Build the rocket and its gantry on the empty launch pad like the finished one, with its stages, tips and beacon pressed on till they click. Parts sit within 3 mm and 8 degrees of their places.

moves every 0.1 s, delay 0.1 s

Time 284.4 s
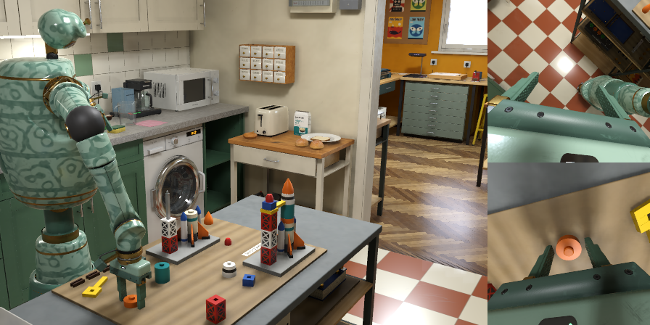C516 R424687562498600501419498558055e406562558 L349624807550587497493501400110e258587776

R500499500500500500490
R500498500500500500490
R500492500500500500490
R501485501
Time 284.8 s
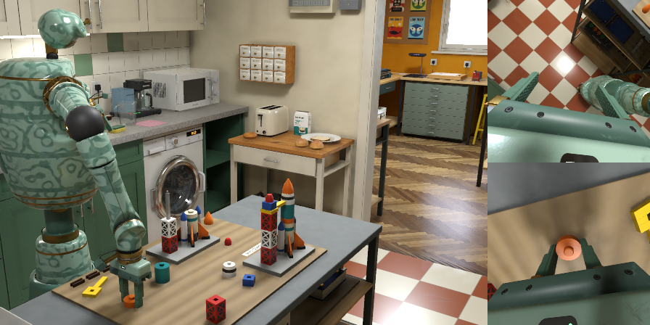C516 R424686562498600501419498558043e406562558 L349624807550587497493501400110e258587776

R508481506
R516480512
R525478520
R532475526
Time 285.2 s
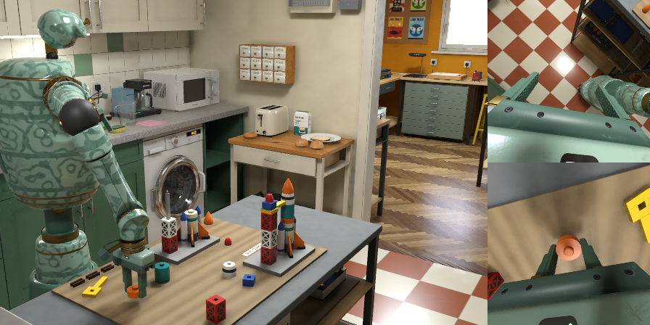C516 R428679564498600501419498558043e403557556 L349624807550587497493501400110e258587776

R535475530
R535476533
R534478536
R532481540
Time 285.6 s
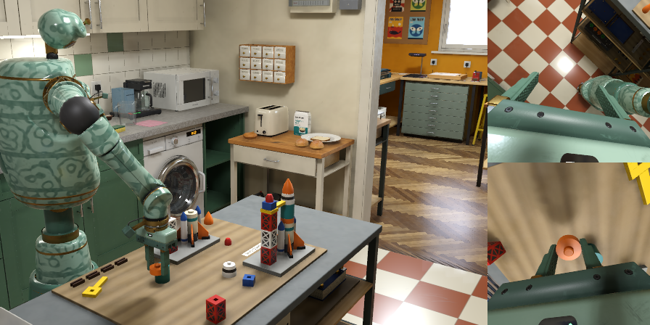C516 R442669577498600501418498558043e404557557 L349624807550587497493501400110e258587776

R529483542
R526483545
R523483547
R518484548
